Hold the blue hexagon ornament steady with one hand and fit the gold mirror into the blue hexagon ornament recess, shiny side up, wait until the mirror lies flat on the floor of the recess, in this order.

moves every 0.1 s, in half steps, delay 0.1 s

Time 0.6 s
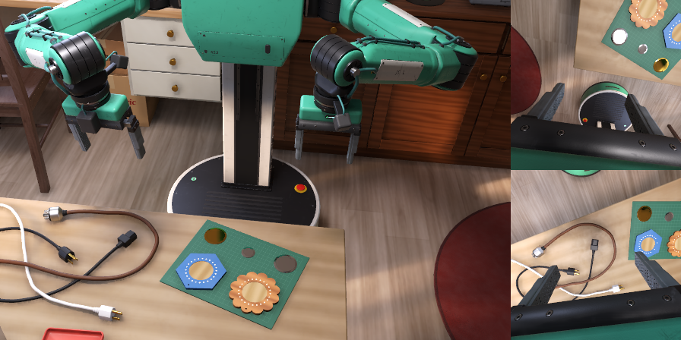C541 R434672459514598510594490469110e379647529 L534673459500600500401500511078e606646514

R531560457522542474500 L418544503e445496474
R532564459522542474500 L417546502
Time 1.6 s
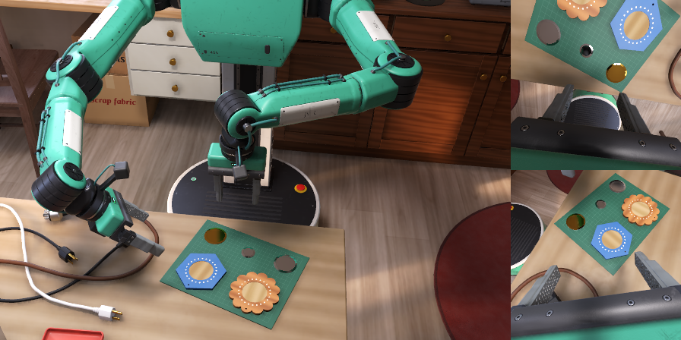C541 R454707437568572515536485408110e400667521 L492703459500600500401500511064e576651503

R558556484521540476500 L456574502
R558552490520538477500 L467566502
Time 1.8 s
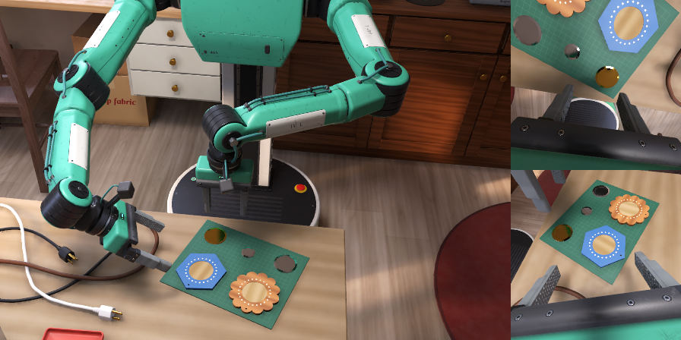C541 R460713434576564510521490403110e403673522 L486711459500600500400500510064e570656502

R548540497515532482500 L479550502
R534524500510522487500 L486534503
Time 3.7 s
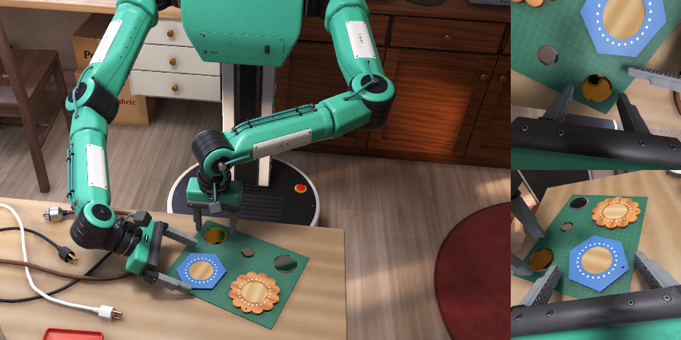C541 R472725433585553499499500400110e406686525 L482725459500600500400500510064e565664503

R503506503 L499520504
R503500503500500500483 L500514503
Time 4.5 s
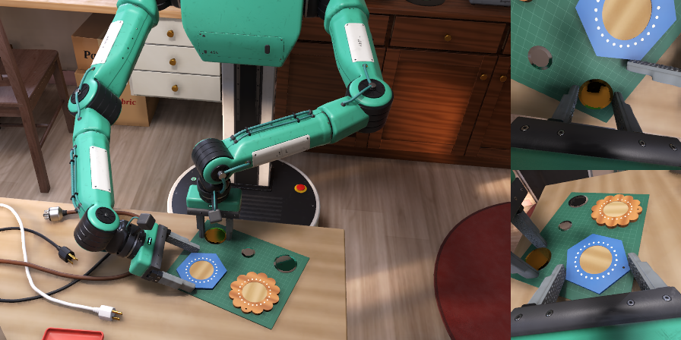C541 R473726433585553499499500400091e408687525 L482730459500600500401500510049e564667503

hold
L501498501
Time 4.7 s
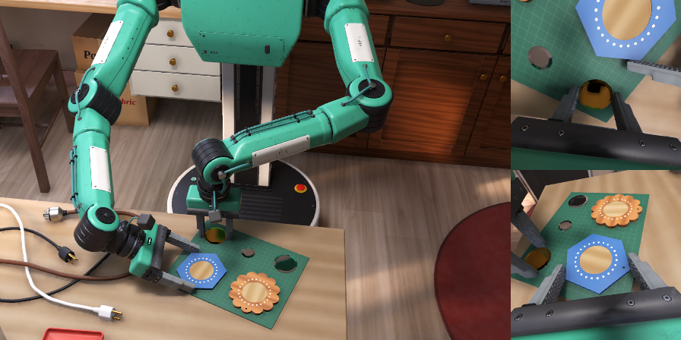C541 R473726433585553499499500400091e408687525 L482730459500600500401500510049e564667503

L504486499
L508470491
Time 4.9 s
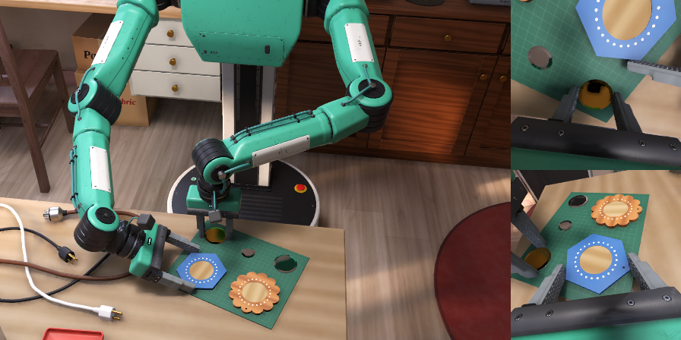C541 R473726433585553499499500400091e408687525 L482730459500600500401500510049e564667503

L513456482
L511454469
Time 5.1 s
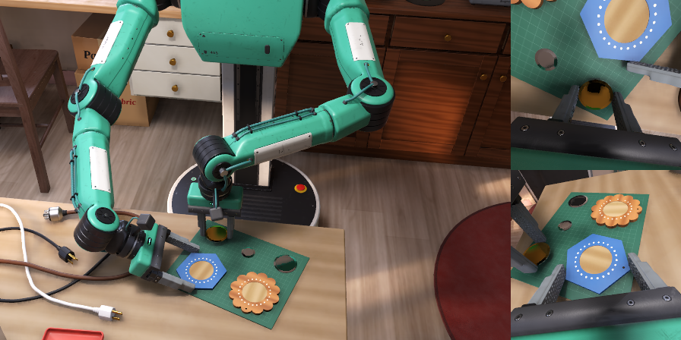C541 R473726433585553499499500400091e408687525 L483726458500600500401500510049e565666503

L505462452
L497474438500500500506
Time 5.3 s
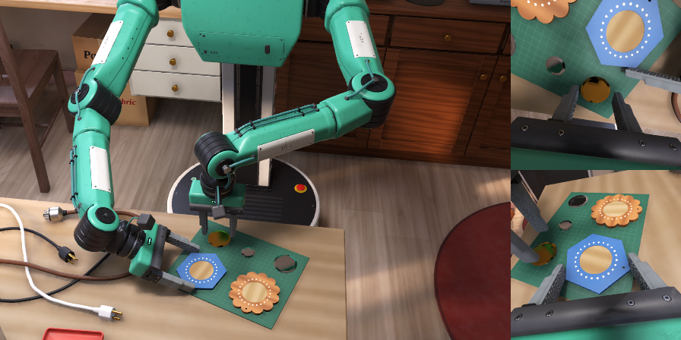C541 R473726433585553499499500400091e408687525 L484722454500600500401500510049e565664503

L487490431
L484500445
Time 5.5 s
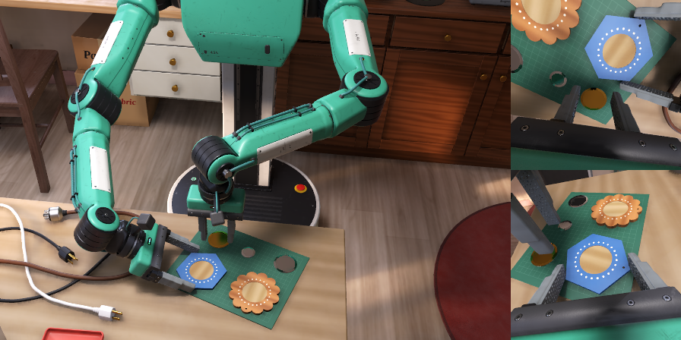C541 R473726433585553499499500400091e408687525 L483719444500600501400500510045e556661502

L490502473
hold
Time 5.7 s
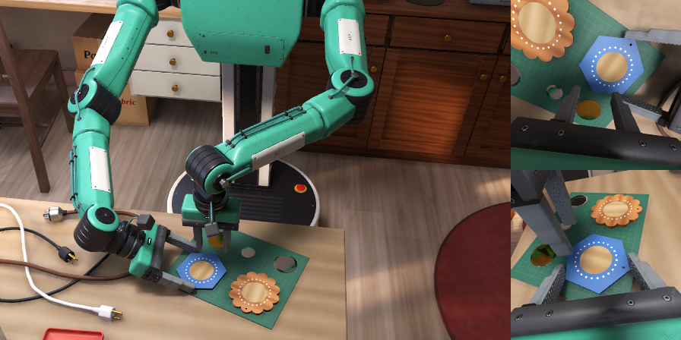C541 R473726433585553499499500400091e408687525 L481720441500600501400500510045e553661502

hold
L507500535
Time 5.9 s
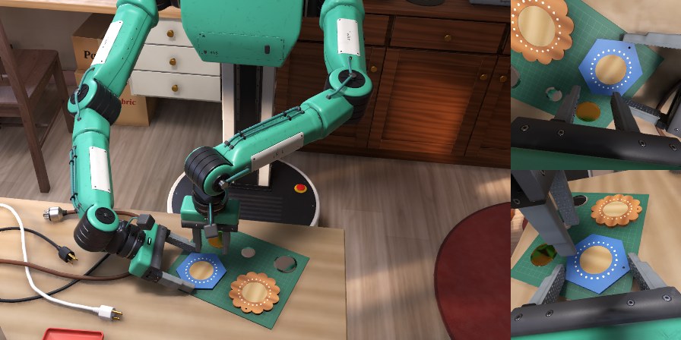C541 R473726433585553499499500400091e407687525 L481720441500600500400500510045e552661502

L512502568500500500519
L518508579
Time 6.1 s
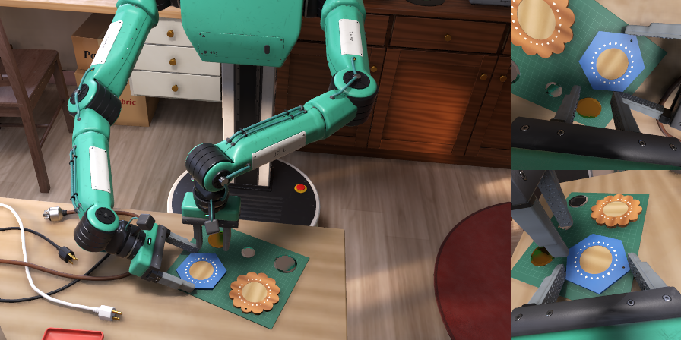C541 R473726433585553499499500400091e408687525 L482720445500600500401500510045e555662502

L515512568500500500500
L509508542
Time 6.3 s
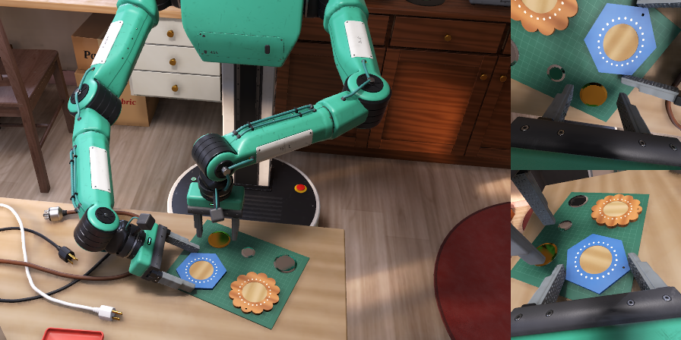C541 R473726433585553499499500400091e407687525 L484721453500600500401500510064e562664502

hold
hold
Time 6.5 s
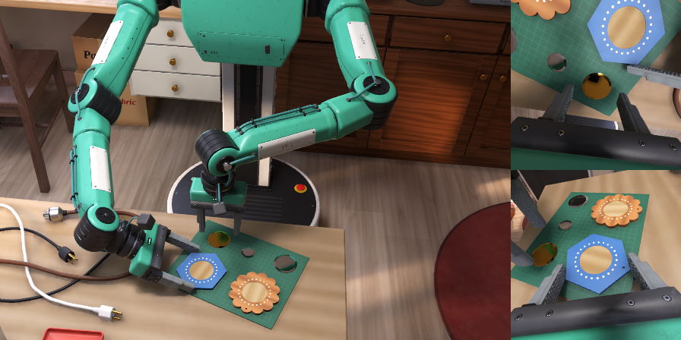C541 R473726433585553499499500400091e408687525 L484722457500600500401500510064e566665503

hold
L500498503
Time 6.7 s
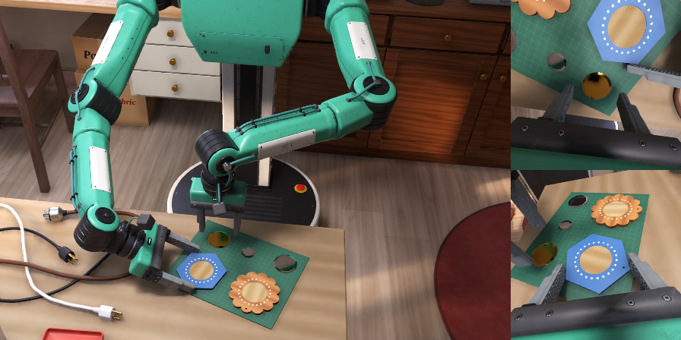C541 R473726433585553499499500400091e408687525 L484722456500600500401500510064e566665503

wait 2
L500512503
L499524501e493508501
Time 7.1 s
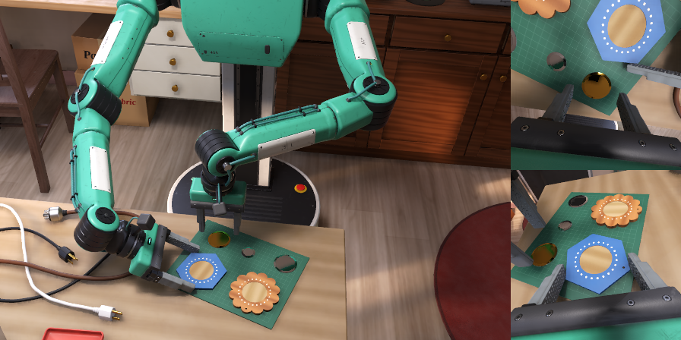C541 R473726433585553499499500400091e408687525 L484722457500600500401500510064e566666503

L499530501
L501524501500500500494
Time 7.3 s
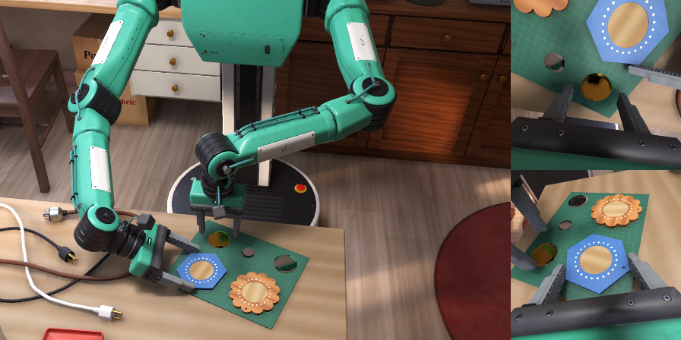C541 R473726433585553499499500400091e408687525 L484725457500600500401500510064e565666503

L500520503
L501514501
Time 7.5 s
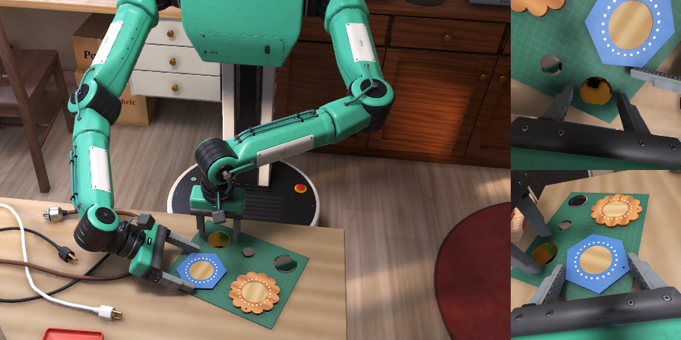C541 R473726433585553499499500400091e407687525 L484728457500600501400500510058e565668503

L500510503
L501506501
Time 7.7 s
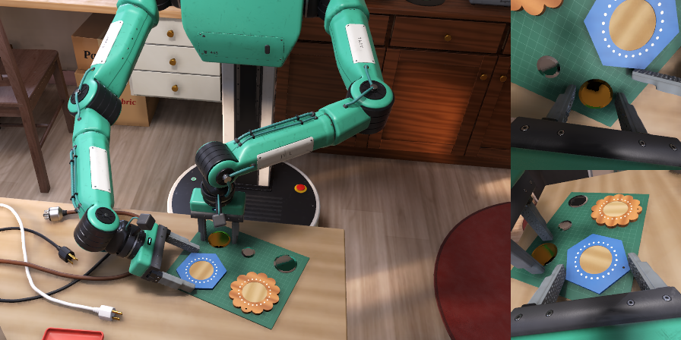C541 R473726433585553499499500400091e407687525 L484730457500600501401500510058e565668503

hold
hold
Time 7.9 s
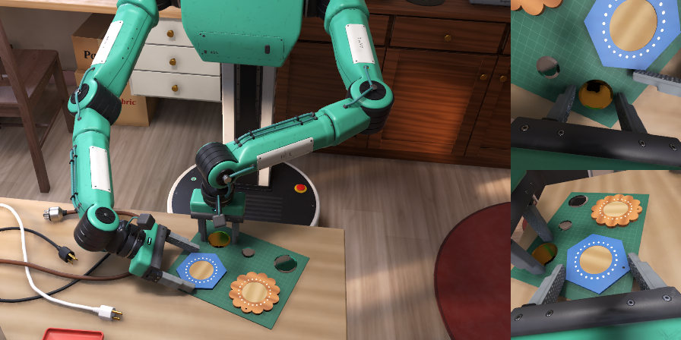C541 R473726433585553499499500400091e408687525 L484730457500600500401500510058e565669503

L501506501500500500487
hold
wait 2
